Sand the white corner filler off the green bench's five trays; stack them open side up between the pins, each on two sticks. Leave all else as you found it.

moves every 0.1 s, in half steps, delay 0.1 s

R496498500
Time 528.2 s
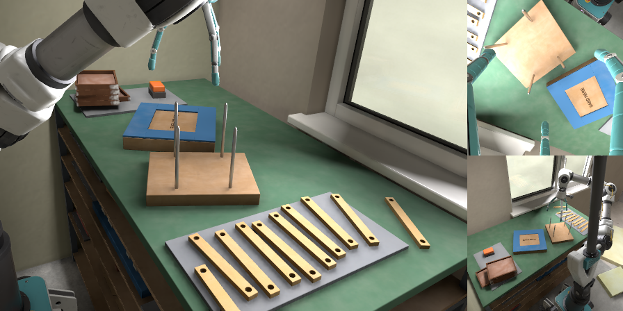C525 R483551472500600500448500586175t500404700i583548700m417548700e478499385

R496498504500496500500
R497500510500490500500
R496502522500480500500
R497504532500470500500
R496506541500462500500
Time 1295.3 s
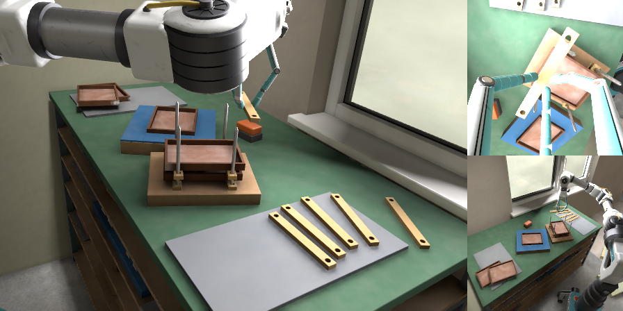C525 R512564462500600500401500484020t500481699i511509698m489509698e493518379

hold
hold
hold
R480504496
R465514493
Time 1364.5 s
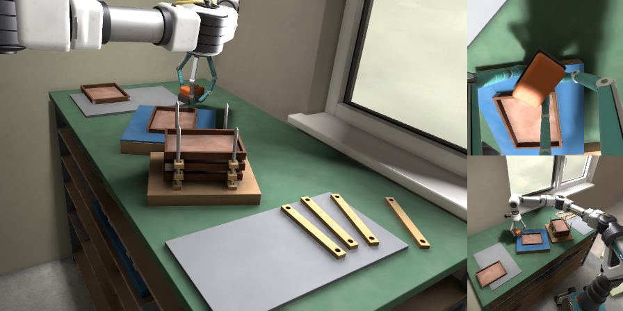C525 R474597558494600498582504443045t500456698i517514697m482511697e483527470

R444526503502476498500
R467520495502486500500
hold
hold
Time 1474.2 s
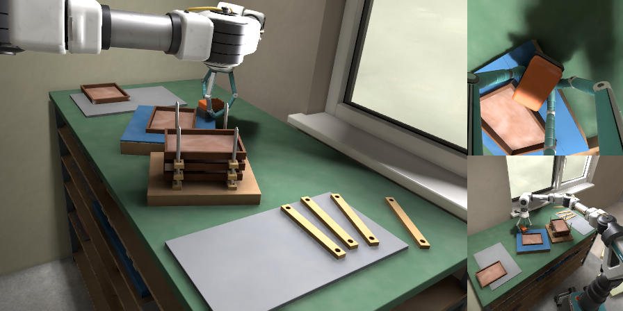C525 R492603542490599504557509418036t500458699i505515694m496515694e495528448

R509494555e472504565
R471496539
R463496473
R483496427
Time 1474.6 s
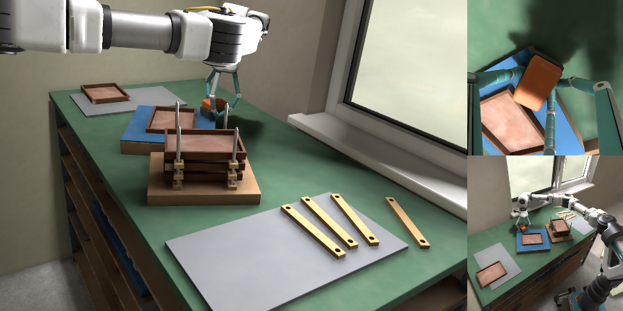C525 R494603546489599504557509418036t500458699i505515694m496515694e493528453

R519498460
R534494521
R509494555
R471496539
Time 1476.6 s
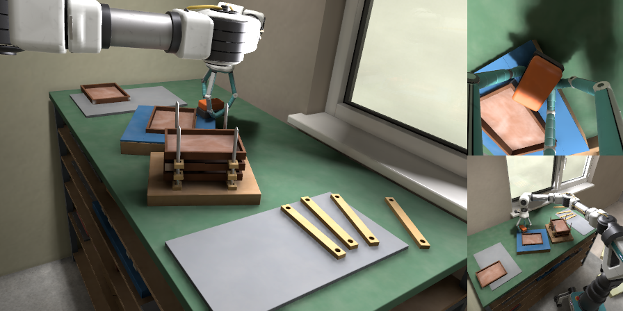C525 R492603542490599504557509418036t500458699i505515694m496515694e495527448

R509496553
R471498539
R464496475
R484494429
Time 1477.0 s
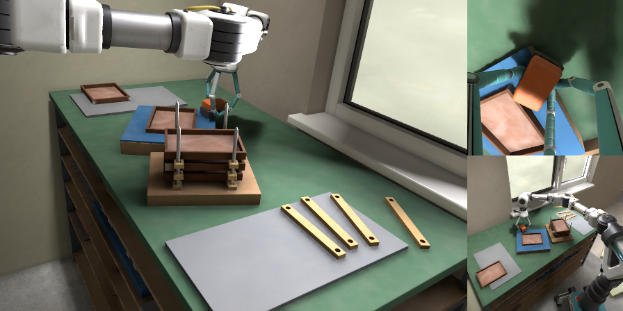C525 R494603546490599504557509418036t500458699i505515694m496515694e493528453

R519496460
R534494521
R509494555
R471496539
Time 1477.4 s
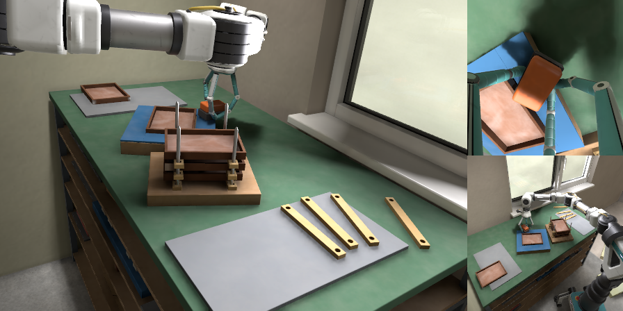C525 R495603541490599505557509418036t500458699i505515694m496515694e496528448

R463496473
R485496425502502498500
R535498439498514500500
R569494482496522502500
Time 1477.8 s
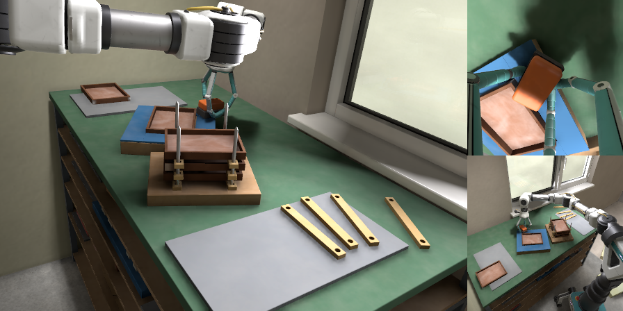C525 R492603541490599504556509418036t500458699i505515694m496515694e495528448

R567494512496522504500
hold
hold
hold
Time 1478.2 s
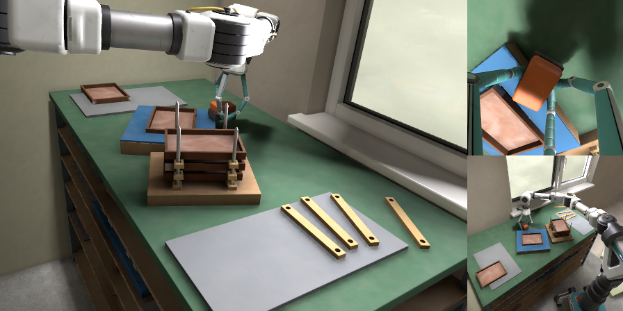C525 R501603540489599503548508412036t500458699i505515694m496515694e495528448

hold
hold
hold
R480496522502488500500
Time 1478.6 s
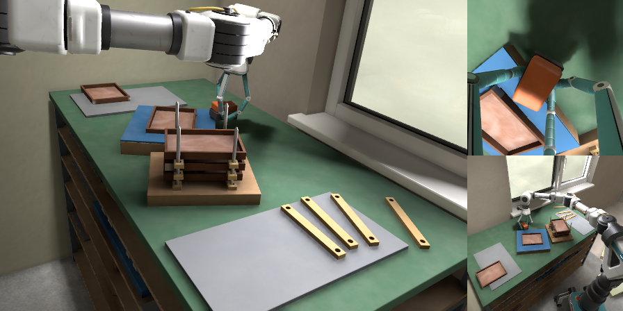C525 R502603540489599504547508412036t500458699i505515694m496515694e495528448

R462496542502478500500
R436496548502478500500
R426496527
R445496471
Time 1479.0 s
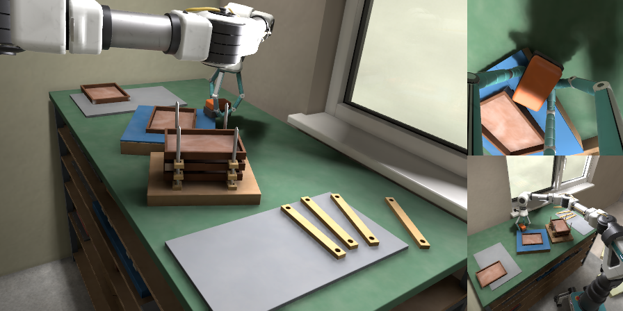C525 R495603546488599503555509417036t500458699i505515694m496515694e493529453

R479498428
R518498458e513492471
R532494519
R507492556
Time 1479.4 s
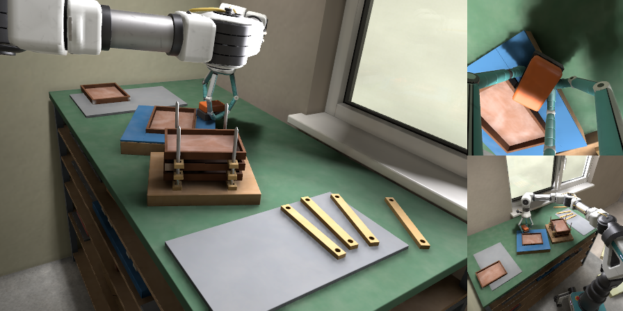C525 R493603540489599504556509418036t500458699i505515694m496515694e496528447

R471496539
R464498475
R486496429
R516498458
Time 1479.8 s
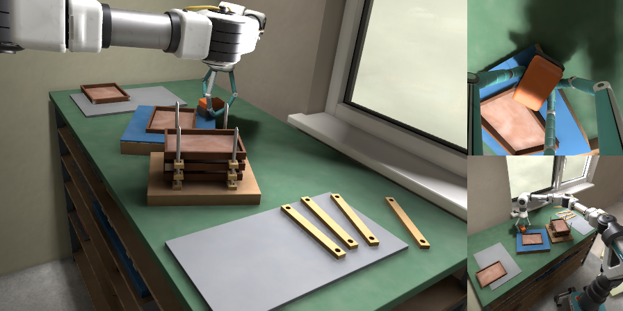C525 R492603544489599503556509417036t500458699i506515694m496515694e493528453

R532494519
R509494553
R472496541
R464496475
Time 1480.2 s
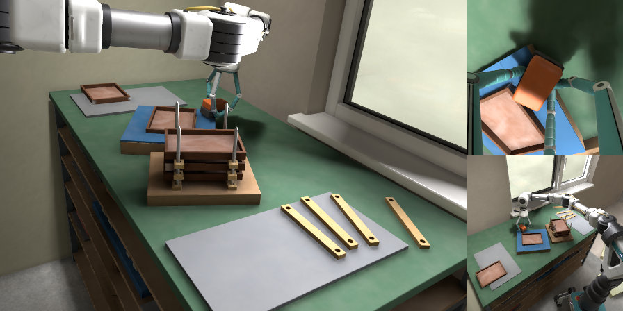C525 R494603546488599503556509418036t500458699i505515694m496515694e493528452

R484496429
R518496458
R532494519
R509494553
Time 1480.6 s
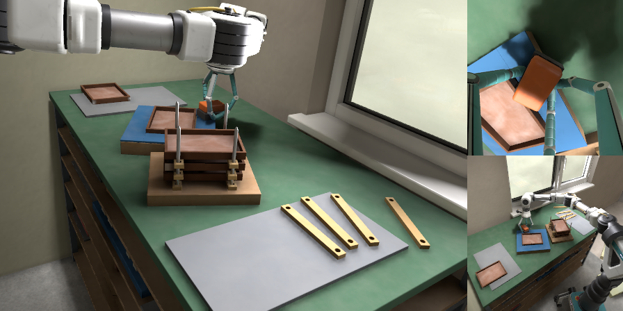C525 R493603540489599504556510418036t500458699i505515694m496515694e496528447

R471496539
R463498473
R483496427502500498500
R516498458
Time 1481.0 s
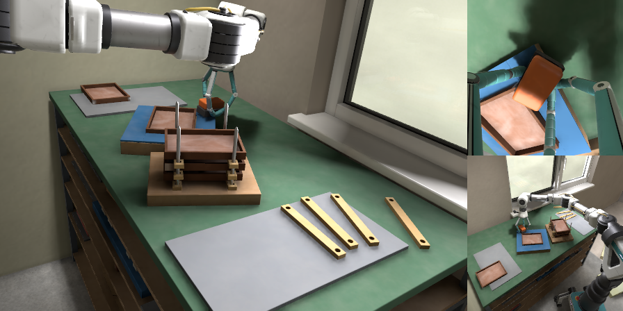C525 R492603544489599504556509417036t500458699i506515694m496515694e493529453

R532494521
R507494556
R472496541
R464496475
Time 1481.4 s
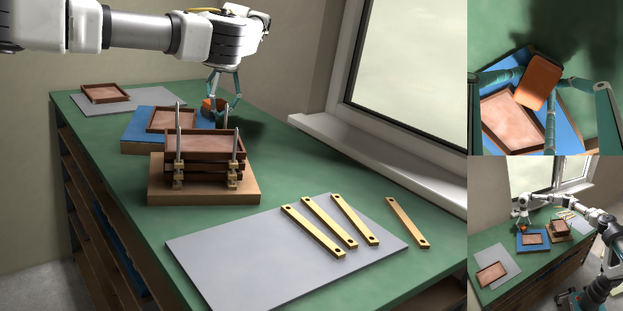C525 R494603546488599503556509418036t500458699i505515694m496515694e493529452

R485496427
R518496458e515492469
R534494519
R507492556
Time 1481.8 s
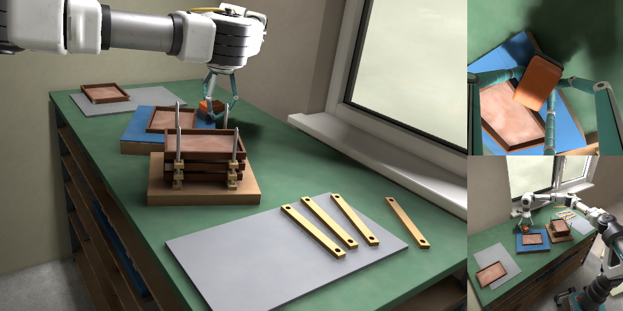C525 R493603540489599504556510418036t500458699i505515694m496515694e496528447

R469496539
R463498473
R483498425
R513498445
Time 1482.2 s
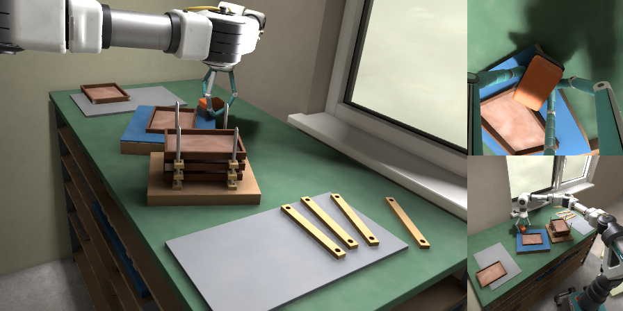C525 R492603544489599504556509417036t500458699i506515694m496515694e493528453

R526494496
R509492529
R482494526
R471496487
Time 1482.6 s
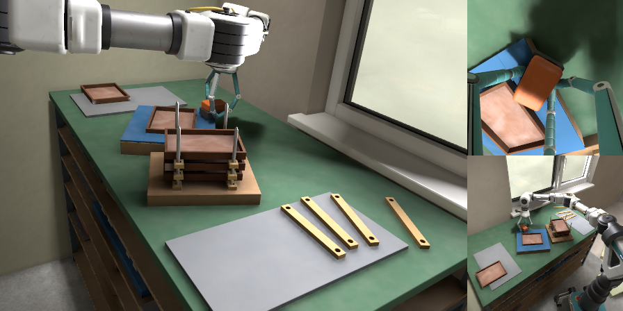C525 R494603542489599504556509418036t500458699i506515694m496515694e495528449

R484498457500502500500
R531498467498512500500
R566496494498520500500
R567494512498520500500
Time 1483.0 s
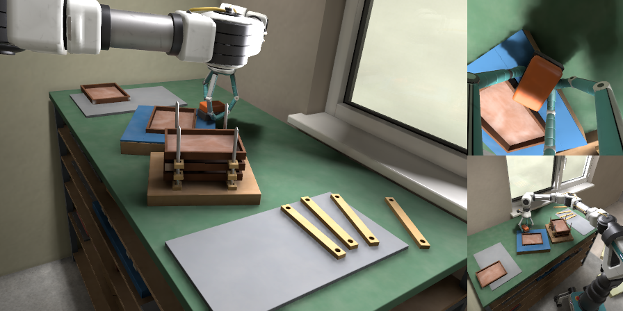C525 R494603539489599504553509416036t500458699i505515694m496515694e496528446

R543496510
hold
hold
hold
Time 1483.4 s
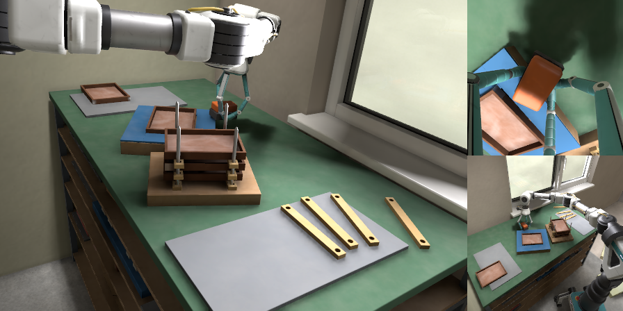C525 R502603540489599504547508412036t500458699i505515694m496515694e495528449

hold
R480496518502490500500
R459494536502480502500
R435494540502480502500
R426496523
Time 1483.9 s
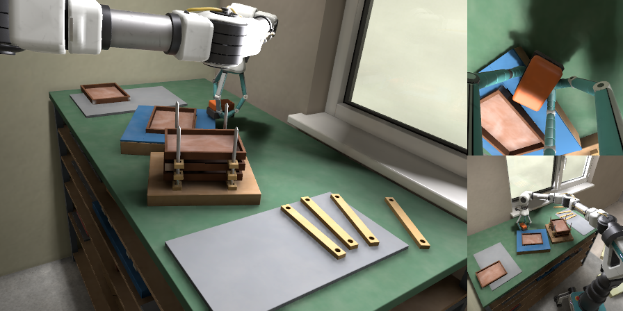C525 R498603544488599504552509415036t500458699i506515694m496515694e494528451

R447498469
R479500428
R516498458
R534492521e483502540
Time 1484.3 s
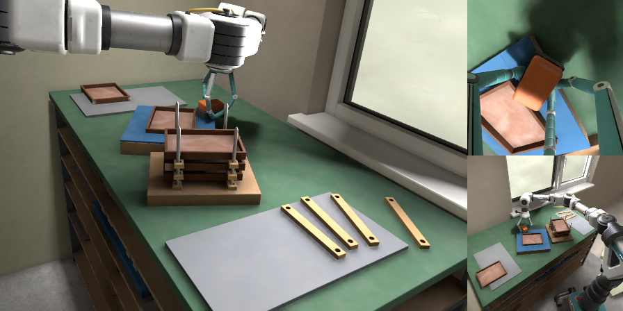C525 R492603540489599504555509417036t500458699i506515694m496515694e495529449

R509492555e472504565
R472496541
R463496473
R487496425
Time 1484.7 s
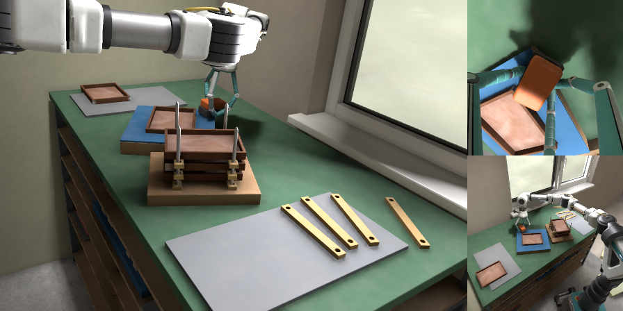C525 R492603546488599503555509417036t500458699i506515694m496515694e493529454

R536498436500510498500
R568496480498520498500
R567494510498520498500
R541494514498512500500
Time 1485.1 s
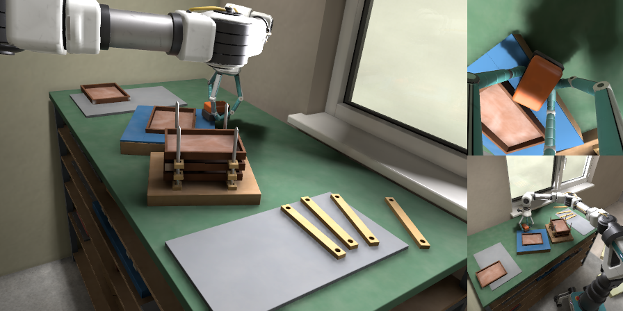C525 R498603539489599504550509414036t500458699i506515694m496515694e496528446

R514494503
hold
hold
hold
R486486503500496498500
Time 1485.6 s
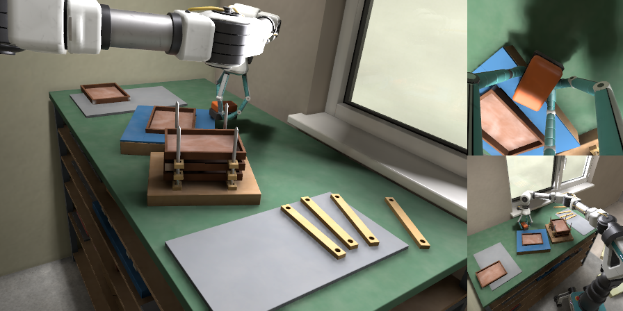C525 R502603540489599504547508412036t500458699i506515694m496515694e495528448

R475474510500490498500
R452466524500480498500
R435466536500470496500
R420472547500462496500
